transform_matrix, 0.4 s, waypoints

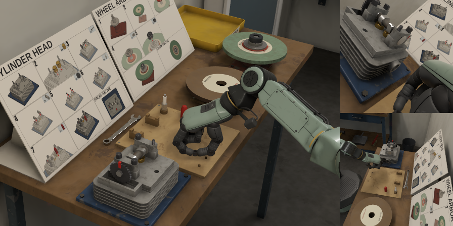R 611 18 25, 6 5 -100, 74 67 7, 1, tips 22 40 128, 25 67 131, 8 54 77, -13 51 68. Camera -163 904 918, 59 -60 -55, -69 -72 5
matrix: -0.667 0.743 0.056 0.611 0.745 0.666 0.048 0.018 -0.001 0.074 -0.997 0.025; gripper: 0.001; thumb: 0.022 0.040 0.128; index: 0.025 0.067 0.131; middle: 0.008 0.054 0.077; ring: -0.013 0.051 0.068

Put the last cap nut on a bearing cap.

matrix: -0.807 0.589 0.043 0.618 0.590 0.804 0.075 0.061 0.009 0.086 -0.996 0.092; gripper: 0.000; thumb: 0.023 0.046 0.126; index: 0.025 0.062 0.128; middle: 0.008 0.055 0.076; ring: -0.013 0.052 0.068
